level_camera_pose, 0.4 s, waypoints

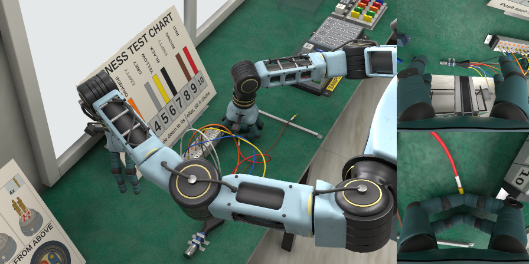R 136 1129 1133, 1 100 3, -96 0 28, 0, tips 19 -5 107, 19 6 108, -19 6 109, -19 -6 109. L -115 948 857, 33 94 -4, 33 -8 94, 112, tips 19 66 131, 19 -66 131, -19 -66 131, -19 66 131. Base. Camera 1121, 1 70 71, 100 -1 0
R534782533501600503404500528000t500500500i500500500m500500500r500500500 L471737464533594496533492594112t500500500i500500500m500500500r500500500 B500500500

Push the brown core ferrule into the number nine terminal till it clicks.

R537772535501600503404500528000t500501500i500497498m500497498r500503498
